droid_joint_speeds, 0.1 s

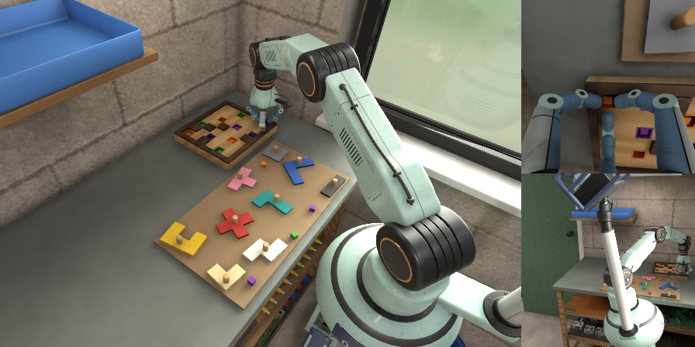R joints 125 65 56 5 65 -93, -434 -539 35, -6 4 -100, 82 -57 -7, 21, tips 0 -19 133, 16 9 133, -16 9 132. Torso joints 196. Base. Camera 430 -88 737, -64 -33 -69, -51 86 7

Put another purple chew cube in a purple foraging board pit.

[0.01, -0.12, 0.09, 0.00, 0.03, -0.01, 0.85, 0.000, 0.000, 0.000, 0.000, 0.000, 0.000, 0.000, 0.000, 0.000, 0.000, 0.000, 0.000, 0.00]
